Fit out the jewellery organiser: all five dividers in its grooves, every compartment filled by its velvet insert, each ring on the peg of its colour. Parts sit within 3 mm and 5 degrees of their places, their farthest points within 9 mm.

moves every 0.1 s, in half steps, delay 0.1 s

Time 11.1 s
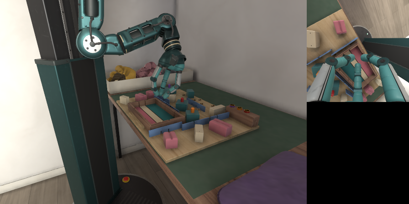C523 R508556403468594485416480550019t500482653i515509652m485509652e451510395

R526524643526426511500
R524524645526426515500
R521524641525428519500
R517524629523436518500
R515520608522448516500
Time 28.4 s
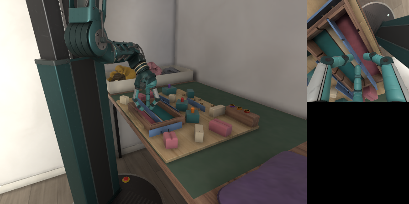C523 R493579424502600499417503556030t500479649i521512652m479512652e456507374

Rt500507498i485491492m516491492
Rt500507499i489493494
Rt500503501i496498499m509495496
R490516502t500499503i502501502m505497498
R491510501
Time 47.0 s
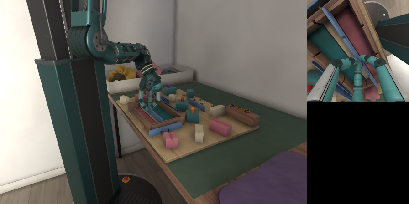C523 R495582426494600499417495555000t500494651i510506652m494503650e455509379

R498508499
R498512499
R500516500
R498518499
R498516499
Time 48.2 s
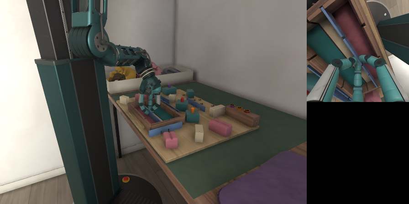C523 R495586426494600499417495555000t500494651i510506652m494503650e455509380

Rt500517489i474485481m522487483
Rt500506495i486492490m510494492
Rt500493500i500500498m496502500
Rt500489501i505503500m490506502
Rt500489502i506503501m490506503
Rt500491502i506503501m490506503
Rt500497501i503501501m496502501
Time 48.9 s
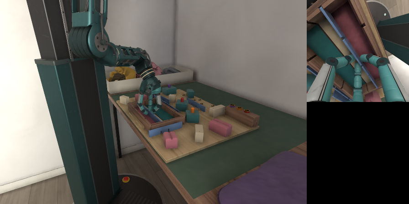C523 R495586426494600499417495556017t500483652i514508652m486508652e455509380

Rm499500500
Rt500501500i499499500
R502498501t500501500m501499500
hold
R500498500
hold
R500498500
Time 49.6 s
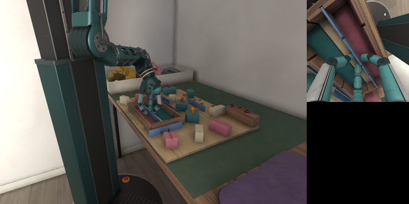C523 R495586426494600499417495555020t500482653i515509652m484509653e455509380

R500490500500502500500
R500478500501504498500
R500468504502514496500
R501466509505526493500
R505474515508540490500
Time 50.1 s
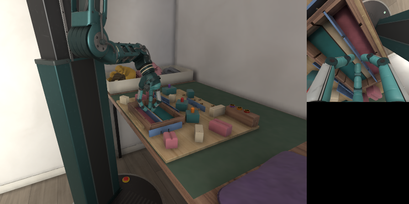C523 R495581427496600501421496562019t500482653i515509652m484509653e455509380

R507486518511552489500
R511496524514564488500
R514502528517572490500
R518506529521578491500
R521508533525584493500
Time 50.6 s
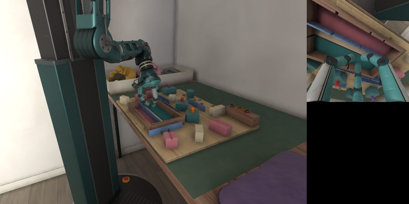C523 R498578433510599512465492593019t500482653i515509652m484509653e457510384

R520508535527588498500
R520506535529590503500
R520502535528592505500
R521498533528592512500
R519494532525592517500
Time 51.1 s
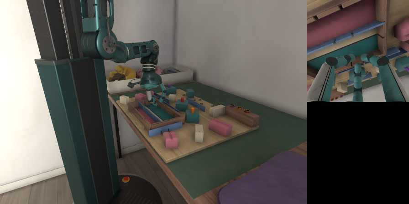C523 R504580443524595522544469585019t500482653i515509652m484509653e459511391

R518492529522590520500
R518492529516588524500
R517494527512584529500
R518496525504580532500
R517498522497576533500
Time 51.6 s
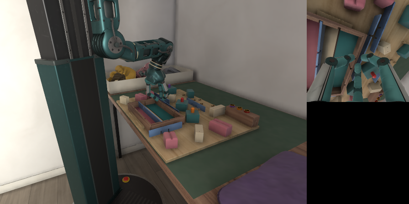C523 R508578450520596518595476520019t500482653i515509652m484509653e464512399

R518498519490570535500
R517502516484562537500
R517504511478554536500
R516504509474546537500
R517504505474536535500
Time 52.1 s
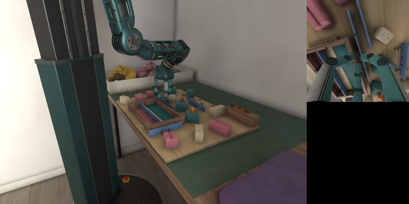C523 R512579454493600499593506463019t500482653i515509652m484509653e478510409

R516504504475528533500
R512504503478520527500
R508502501483510521500
R504502500490502513500
hold
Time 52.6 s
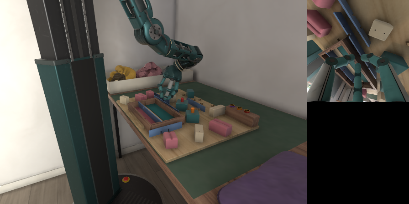C523 R515579455466593483580519443019t500482653i515509652m484509653e497503421

R499500497
R499500497500500500500
hold
hold
R500502500
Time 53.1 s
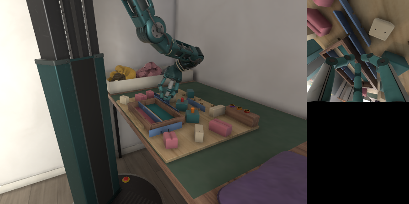C523 R515579454465592482580519443019t500482653i515509652m484509653e499502422

R498506499
R496514498
R496518498
R500520500
R500520500
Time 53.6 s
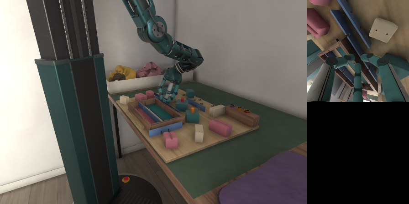C523 R514582454465592482580519443019t500482653i515509652m484509653e500501423

R500516500
R500510500
R500506500
R500506500
R502506501
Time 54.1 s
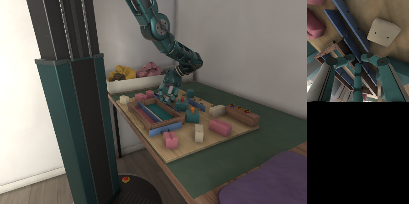C523 R514586454465592482580519444019t500482653i515509652m485509653e503499425

R502506501
R502504501
R500504500
hold
hold
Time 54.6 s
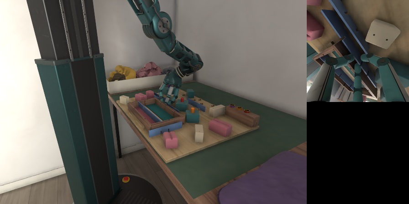C523 R515587454465592482580519443019t500482653i515509652m485509653e504498426

R500500500
hold
hold
Rt500503500i498499500m503498500
R502500501t500505500i496498500m505497500
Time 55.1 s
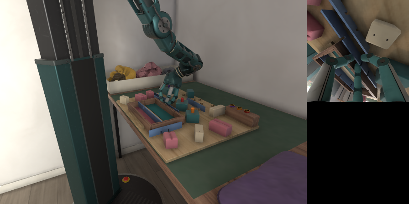C523 R514587454465592482580519444019t500482653i515509652m485509653e505498426

Rt500505500i496498500
Rt500505500i496497500m505497500
Rt500505500i495497500m505497500
Rt500505500i499500500m505497500
Rt500502499i498499499m502499499
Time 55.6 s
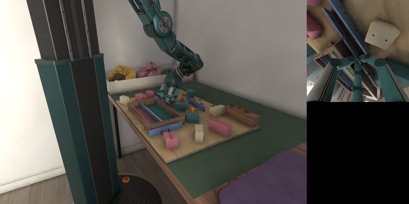C523 R515587455465592482580519444007t500489653i511507653m491505653e505497426

Rt500508495i487493492m511493492
Rt500515490i476486483m521488484
Rt500521486i470483477m527484477
Rm526485479
R502500501
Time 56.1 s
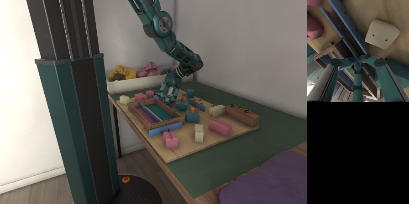C523 R515587455465592482580519444000t500493650i510506652m494503651e505497426

R502498501i472484478
R502492501
R500484500
R502466501
R500454500
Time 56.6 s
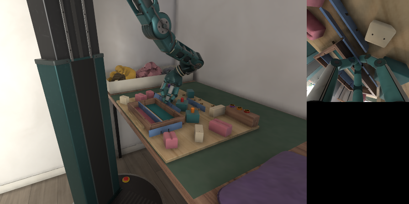C523 R515585455465592482580519444000t500494650i510506652m494503651e504498425

R498460499
R498474499
R500488500
hold
hold
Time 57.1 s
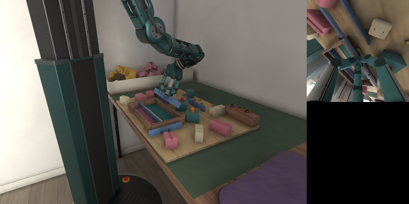C523 R515577455465592482580519444000t500494650i510506652m494503651e498502422

hold
hold
R496502500505498493500
R494502500511498483500
R488500497517494475500
R483496493524488469500
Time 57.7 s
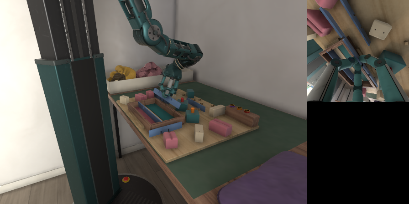C523 R515578455471594485582517445000t500494650i510506652m494503651e494505419

R479490487527478466500
R479486483529470462500
R479484483530460460500
R480484481526450459500
R483482480522442459500
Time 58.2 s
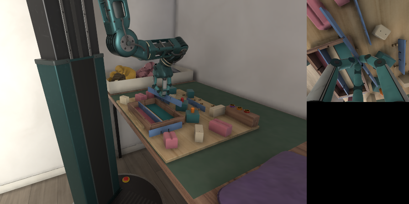C523 R511575452503600508595500468000t500494650i510506652m494503651e472511405

R483482478515434459500
R484480476509428458500
R486480477502424460500
R490482476493420460500
R494482478486418461500
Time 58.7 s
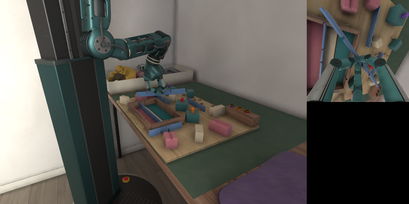C523 R507570447528591531590464526000t500494650i510506652m494503651e455511392

R496486479479416467500
R498492480471414471500
R499498478467414475500
R499502478464414478500
R498508480463414484500
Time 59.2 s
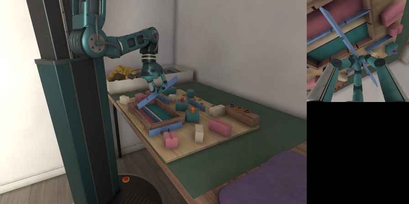C523 R506567441527590535531457585000t500494650i510506652m494503651e453510385

R495514481463414491500
R495518481462418497500
R493520480464422502500
R494522482469428507500
R494522482474432511500
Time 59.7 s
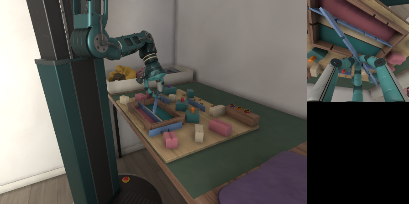C523 R504571435511598519457488589000t500494650i510506652m494503651e455510384

R495520485479440513500
R495518487484450513500
R496516490487466510500
R499512493492482508500
R500508496496492505500
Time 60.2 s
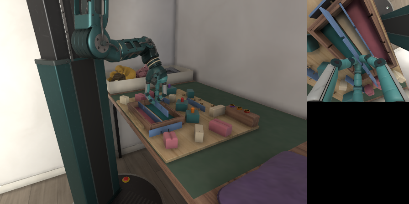C523 R503576431496600502419495559000t500494650i510506652m494503651e455510385

hold
hold
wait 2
R499502502
R499504502
R501506503
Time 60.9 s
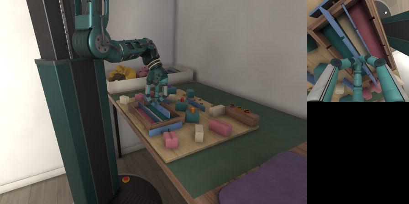C523 R502577430494600500418495556000t500494650i510506652m494503651e455510385

R501506503
R500506500
R500508500
R500512500
R500514500
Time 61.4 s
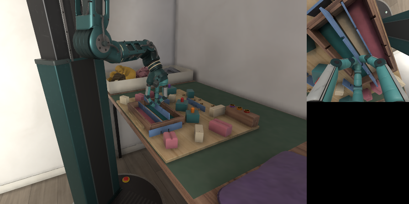C523 R502579430494600500418495556000t500494650i510506652m494503651e456510386

R500514500m525486479
R499512502
hold
hold
hold
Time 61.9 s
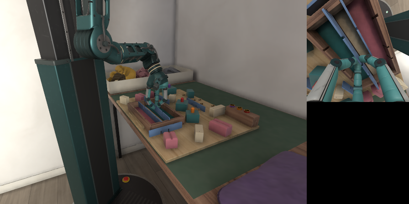C523 R503582430494600500418495556000t500494650i510506652m495503651e456510386

R497504501498500499500
R497504501497500497500
R497504501495500496500
hold
R499502502496500498500
hold
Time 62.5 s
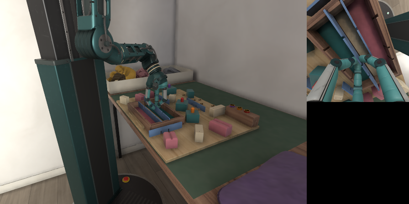C523 R502582430496600498418498556000t500494650i510506652m495503651e457510386

R497502501
hold
hold
Rt500516490i475485481m522487482
Rt500505496i486492491m509495492
Rt500492501i501501499m494503500
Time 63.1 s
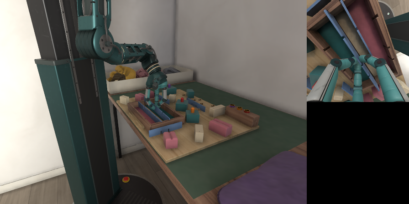C523 R502582430496600497417499556000t500493650i510506652m495503651e457510386

Rt500488502i507504500m489506502
R499500502t500488503i507504501m488507503
Rt500491502i507504501m489507503
Rt500497501i503502501m496502501
Ri501500500
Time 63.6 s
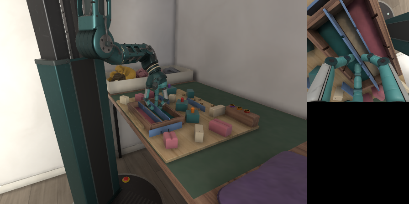C523 R502582431496600497417499556022t500481653i517510652m483510652e457510387

Rt500501500
Rm501499500
R500498500
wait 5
R499500502502500501500
R498500506
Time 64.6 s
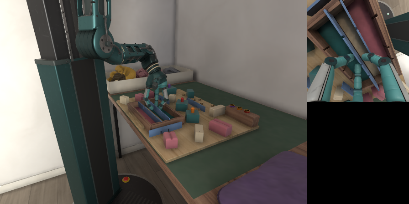C523 R502582431496600497417499556023t500480653i518510653m483510653e457510387

R493498512503500503500
R488496523507498505500
R485494531508498506500
R485494531508498506500
R487496527507498505500
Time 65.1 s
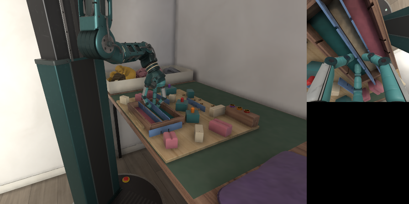C523 R499581436493600502417493555023t500480653i518510653m483510653e458511387

R490498518505498504500
R494498508
hold
hold
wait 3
R502500501t500506500i496497500m505497500
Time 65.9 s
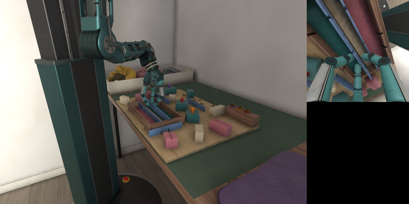C523 R498580439490599505417489554023t500480653i518510653m483510653e459511388

R502502501
R502502501t500506500i496497500m505497500
Rt500506500i495497500m505497500
Rt500506500i495497500m505497500
Rt500506500i495497500m505497500
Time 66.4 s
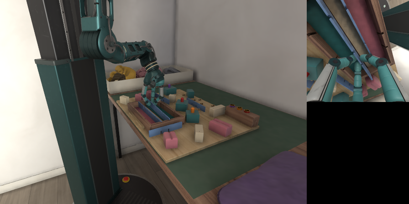C523 R498581439490599505417489554009t500488653i512507653m489506653e459511388

Rt500506499i499500499m506497499
Rt500505497i494496496m506497496
R500502500498502499500t500513492i483490489m516491489
R500506500t500517489i477487485m521488484
R500508500496500498500
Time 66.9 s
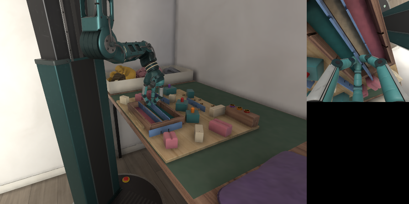C523 R498581439491599504417490555001t500493652i511506652m494504652e459511388

R499510502494500498500t500517490i477487484m520488485
R499512502493500497500t500518488i475485481m523487482
R499512502493500497500t500521487i472484479m525486480
R499510502t500521486i471483478m526485478
R499508502496500498500
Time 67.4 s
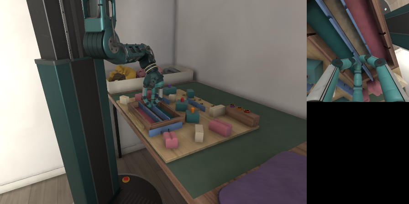C523 R498583440493600499417495555000t500494651i510506652m494503651e461511391

hold
hold
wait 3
R500504500
R500506500
R500510500
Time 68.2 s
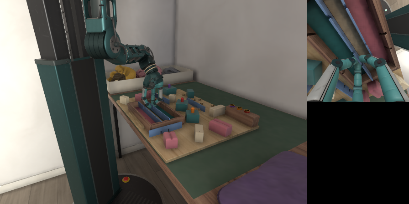C523 R498584440493600497417496555000t500494651i510506652m494503651e462511392

R500512500
R500510500
R500508500
hold
R500506500
